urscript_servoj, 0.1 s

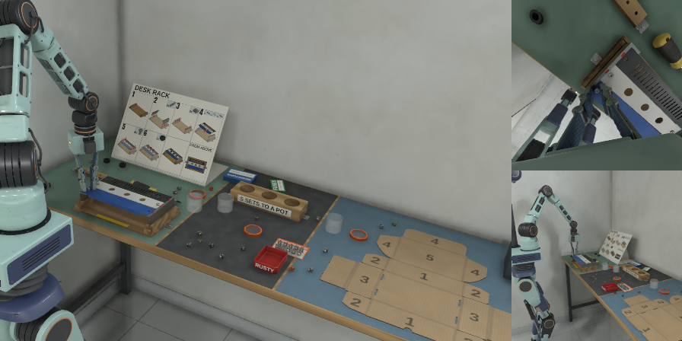R joints -42 34 -28 119 28 34 117, 428 126 89, -1 -1 -100, 83 -55 0, 17. Torso joints 426. Base. Camera -780 -921 962, 83 33 -45, 41 -91 9
servoj([-0.7245, 0.5908, -0.4949, 2.0750, 0.4835, 0.5961, 2.0500])
rq_move(223)
set_torso([0.426])
set_base([0.000, 0.000, 0.0000])

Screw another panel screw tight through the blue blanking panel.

servoj([-0.6350, 0.5657, -0.3828, 2.0775, 0.3679, 0.5676, 1.6883])
rq_move(210)
